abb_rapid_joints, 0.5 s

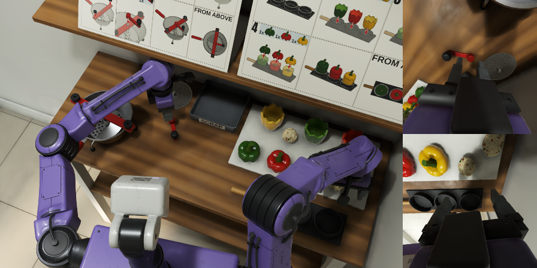R joints 162 -10 -32 116 39 -66 -23, 408 -399 107, 0 0 -100, 0 -100 0, 94. L joints 89 30 103 78 -48 -127 -152, 580 141 74, 0 -1 -100, 90 43 -1, 35. Torso joints 617. Base. Camera -131 -185 1268, 48 15 -87, 22 -97 -4
T_ROB_R: MoveAbsJ [162.5,-9.9,-32.3,115.6,38.9,-65.7,-23.4], vmax, fine, tool0;
T_ROB_R: g_MoveTo 94.0;
T_ROB_L: MoveAbsJ [89.2,29.9,102.8,77.8,-48.0,-126.6,-152.4], vmax, fine, tool0;
T_ROB_L: g_MoveTo 34.9;
Set_torso [617.4];
Set_base [0.0,0.0,0.0];

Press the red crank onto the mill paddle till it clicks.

T_ROB_R: MoveAbsJ [162.4,-9.8,-32.3,115.6,39.0,-65.8,-23.4], vmax, fine, tool0;
T_ROB_L: MoveAbsJ [87.9,27.6,102.6,75.4,-50.7,-125.5,-154.6], vmax, fine, tool0;
Set_base [0.1,0.0,0.0];
